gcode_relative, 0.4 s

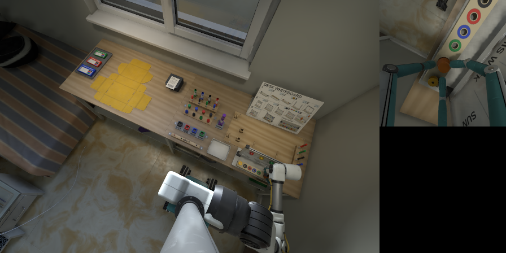R 336 -419 78, 3 -2 -100, 100 -2 3, 32, tips 0 -22 199, 20 11 199, -20 11 199. Base. Camera 24 14 1255, 33 16 -93, 42 -91 0

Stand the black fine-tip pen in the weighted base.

G91 G1 X-50.8 Y-40.4 Z40.9 A0.3 B0.7 C10.1 S32.4
